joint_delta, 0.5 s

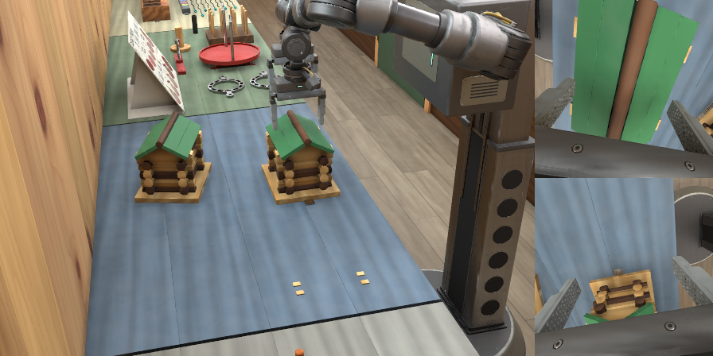R joints 119 29 -113 129 -68 14 97, 419 -197 201, 0 0 -100, -100 -2 0, 110. L joints 112 0 -109 103 -67 18 103, 453 3 179, 0 0 -100, 100 0 0, 110. Torso joints 740. Base. Camera 788 1429 838, -15 -86 -49, -98 19 -4

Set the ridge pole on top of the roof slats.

R500498501500500500502500 L545550514542490535493500 B500500500
